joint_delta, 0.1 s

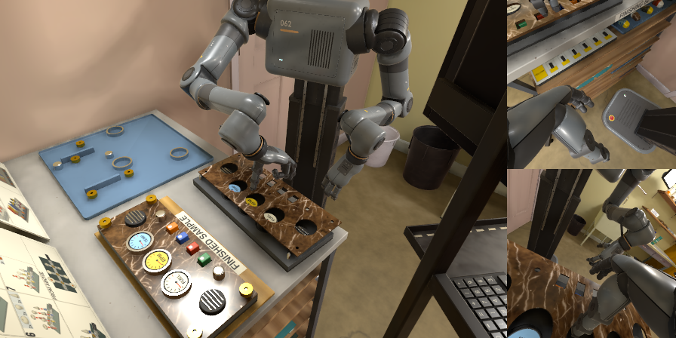R joints 51 21 -48 89 91 -97 -77, 457 44 955, -2 1 -100, -82 58 2, 93, tips 17 -8 123, 29 101 125, 6 101 124, -13 40 66. L joints -30 18 -16 138 25 -101 0, 242 193 857, -60 -2 -80, -73 43 53, 80, tips 17 1 124, 28 -95 125, 6 -95 125, -17 -96 121. Torso joints 735. Base. Camera 1131 313 1533, -72 -35 -60, -44 90 1

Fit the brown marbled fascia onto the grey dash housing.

R459538522560486538579501t500500500i500499500m500500500r500500501 L500500500500500500500501t500501500i500499500m500500500r500500500 B500500500
